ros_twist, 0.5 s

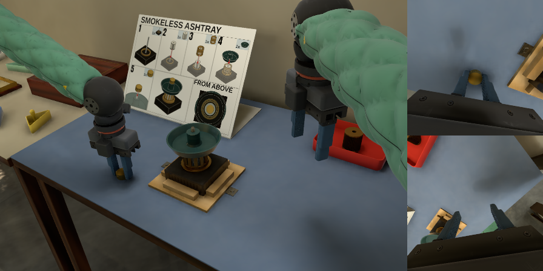R 751 -358 197, 0 0 -100, -54 -84 0, 68. L 631 60 16, 0 0 -100, 23 -97 0, 29. Base. Camera 240 -564 570, 62 55 -55, 63 -78 -7

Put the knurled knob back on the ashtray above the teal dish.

right_twist: {linear: {x: 0.000, y: 0.000, z: 0.000}, angular: {x: 0.00, y: 0.00, z: 0.00}}
right_gripper: {position: 0.068}
left_twist: {linear: {x: 0.017, y: -0.026, z: 0.138}, angular: {x: 0.00, y: 0.00, z: 0.62}}
left_gripper: {position: 0.000}
cmd_vel: {linear: {x: 0.000, y: 0.000}, angular: {z: 0.000}}
